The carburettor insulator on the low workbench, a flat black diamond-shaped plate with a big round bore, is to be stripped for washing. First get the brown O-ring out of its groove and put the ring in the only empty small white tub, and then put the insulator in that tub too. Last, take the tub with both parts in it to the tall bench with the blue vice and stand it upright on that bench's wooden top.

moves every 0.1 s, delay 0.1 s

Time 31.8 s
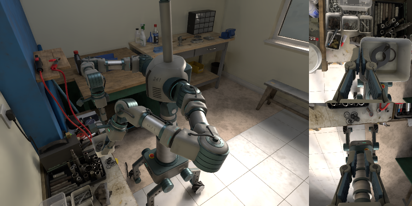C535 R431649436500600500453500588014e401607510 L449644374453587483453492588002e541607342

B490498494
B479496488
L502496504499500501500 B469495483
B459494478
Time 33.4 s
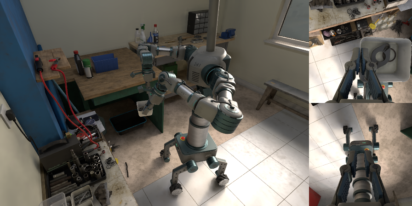C535 R490649504500600500482500598014e481607581 L488644439449586497481492598002e566607380

B487497492
B494497495
B493492491
B485483481
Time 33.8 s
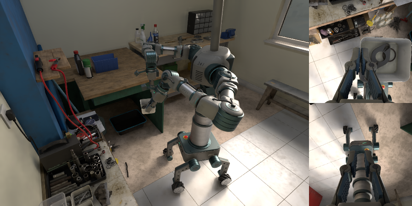C535 R494649508500600500484500599014e490607587 L491644444450586499484492598002e569607384

B476474470
B469466460
L503495510 B463460453
B459457448
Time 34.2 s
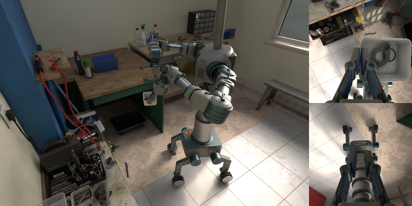C535 R503649532500600500494500600014e504607609 L493644468449586504494492599002e563607398

B456455445
B456456445
R502498496 B457458447
B462463453
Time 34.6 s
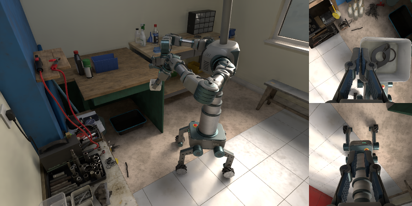C535 R521649570500600500511500599014e534607644 L502644509451586512510493599002e559607427

B468468460
B475474468
B484482478
B493491490
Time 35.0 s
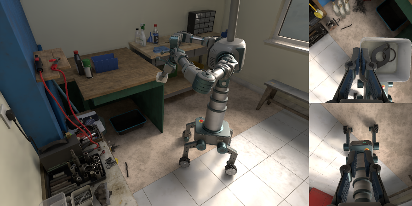C535 R538649593500600499522501598014e561607665 L511644534452586517521493597002e561607447

B498493493
B499484485
B498471473
B497458462
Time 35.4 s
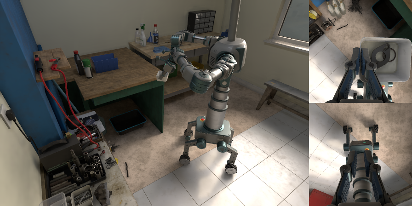C535 R540649598501600501526499597014e568607672 L511645541454586521525491596002e559607455

B495448453
B494441446
B493438441
B492439440
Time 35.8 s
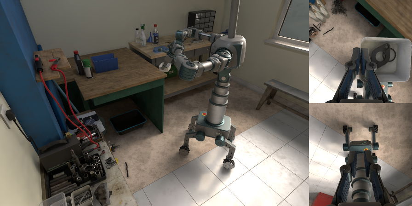C535 R555649638500600500540500592014e592608704 L517644585457586526540492591002e549606489

B492443443
B494448448
B495455455
B496464464
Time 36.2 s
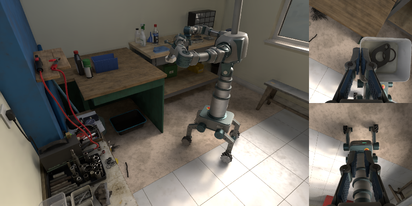C535 R577649674500600499555501584014e623607732 L531644629461586532554493584002e547607528

R499499496501500500500 B497475475
B499488488
B503493492
B509487485
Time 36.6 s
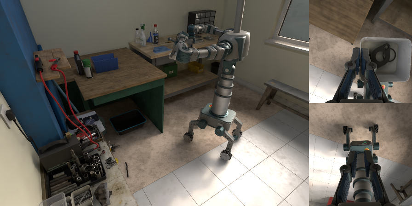C535 R587649687500600499560501580014e639607743 L538643644463586535559493580002e549607545

B516476474
B522465462
R507499511 B527455452
B530449445
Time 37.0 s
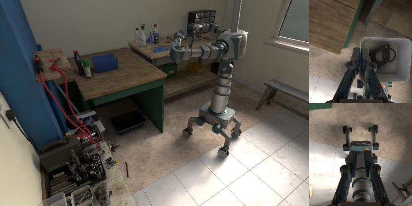C535 R591649705501600501567499574014e649607756 L539645667468586540567491574002e543607566

B532447441
B532447439
B531449440
B529454445
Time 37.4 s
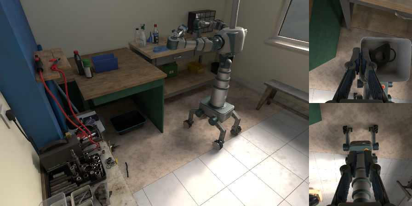C535 R613649747500600500579500561014e678607785 L555644719474586543579493561002e538606617

B525460452
B520468462
B514478474
B508488486
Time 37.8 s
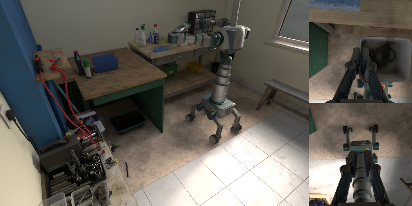C535 R632649772500600499587501550014e701607802 L570644752480587546586493550002e541607655

hold
hold
hold
hold
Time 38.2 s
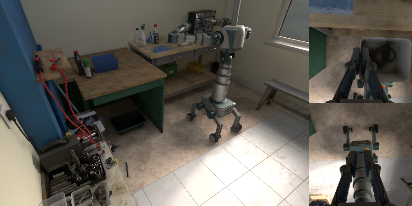C535 R633649773500600500587500549014e705607804 L571644754481586547587492549002e542607660

hold
hold
hold
hold
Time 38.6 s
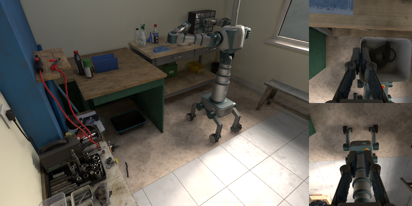C535 R633649774500600500587500549014e706607805 L571644755482586547587492549002e542607662

hold
L501498500
L499498504
L496498510
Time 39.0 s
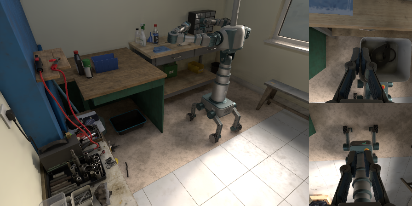C535 R633649774500600500587500549014e706607805 L571644755481586547587492549002e542607662

L491499520
L487499529
L482498539
L479498545
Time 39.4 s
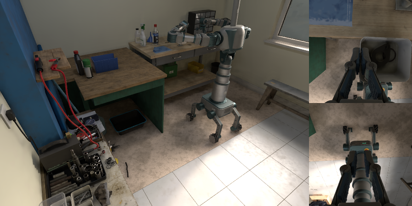C535 R633649774500600500587500549014e706607805 L566644765482587546587492549002e542607668

L477502547e505498536
L478506544
L482512537
L487519528
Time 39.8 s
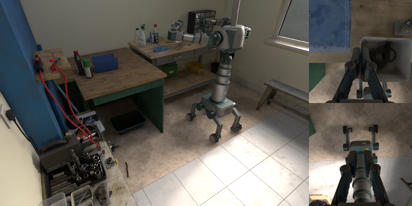C535 R633649774500600500587500549014e706607805 L556646785482587546587492549002e543607682

L492525517
L497529508
L499527503
L501522500
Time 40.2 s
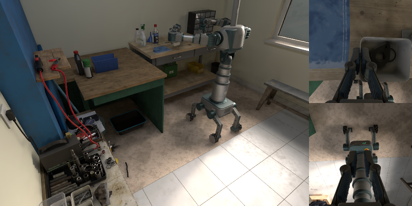C535 R633649774500600500587500549014e706607805 L552658792481587547587492549002e545612689

L502515499
L501509499
hold
hold
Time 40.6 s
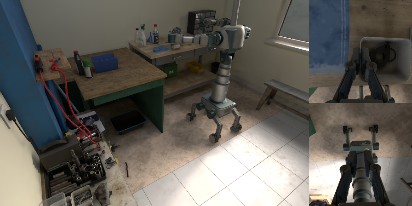C535 R633649774500600500587500549014e706607805 L552665792481586547587492549002e545616689

L502498499
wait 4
L502498500
hold
hold
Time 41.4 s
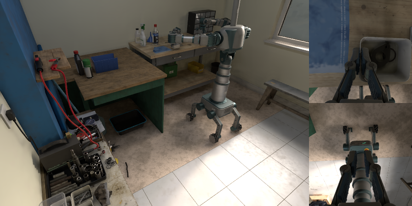C535 R633649774500600500587500549014e706607805 L552665792481586547587492549002e545616689

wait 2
L502500499
L502502499e501499504
L501503500
L501502500
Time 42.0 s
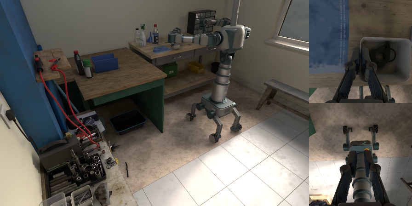C535 R633649774500600500587500549014e706607805 L552666792481586547587492549002e545616689

L501503499
L502503499
L502503499
L502498500
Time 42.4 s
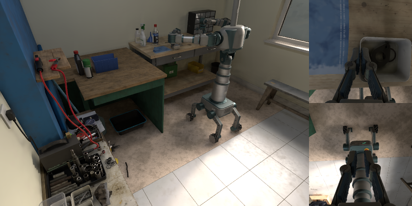C535 R633649774500600500587500549014e706607805 L552668792481586547587492549002e545616689

hold
hold
hold
hold
hold
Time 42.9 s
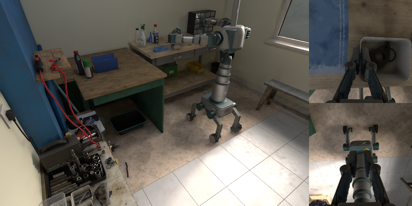C535 R633649774500600500587500549014e706607805 L553667792481586547587492549002e545616689

L501498500500500500524
hold
L502498499
L502498499
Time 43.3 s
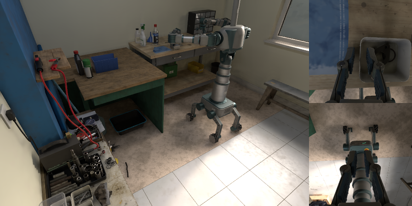C535 R633649774500600500587500549014e706607805 L552667792482586547587492549030e545616689

hold
hold
L501496500
L501490500
L502480499
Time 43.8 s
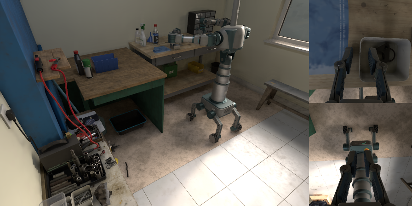C535 R633649774500600500587500549014e706607805 L552667792482586547587492549030e545616689

L503469497
L505460493
L509454486
L513457479e498481488
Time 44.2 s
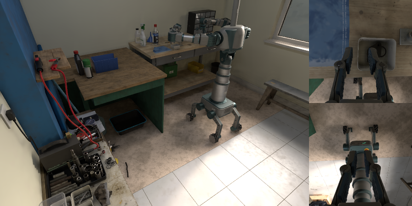C535 R633649774500600500587500549014e706607805 L554653790481586547587492549030e544612688

L516465473
L515476475
L511487483
L507495491
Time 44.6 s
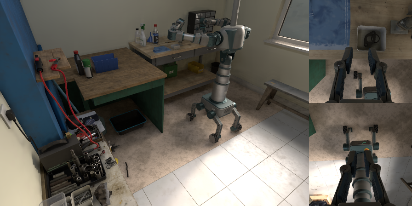C535 R633649774500600500587500549014e706607805 L559640780481586548587492549030e543605681

hold
L502499499
hold
hold
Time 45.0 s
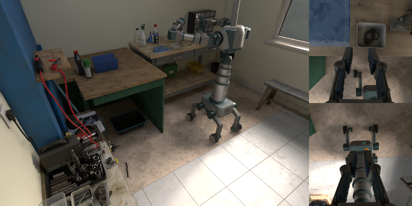C535 R633649774500600500587500549014e706607805 L560640779481586547587492549030e543605680

hold
hold
hold
hold
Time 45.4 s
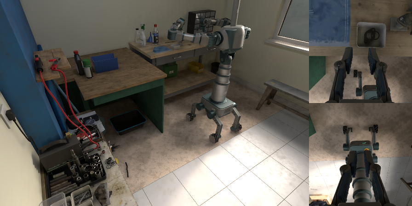C535 R633649774500600500587500549014e706607805 L560640779481586547587492549030e543605680

hold
hold
hold
hold
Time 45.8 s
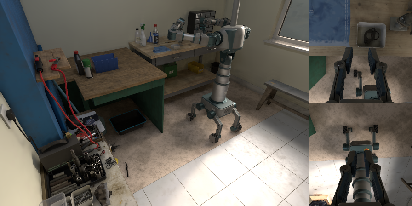C535 R633649774500600500587500549014e706607805 L560640779481586547587492549030e543605680

done
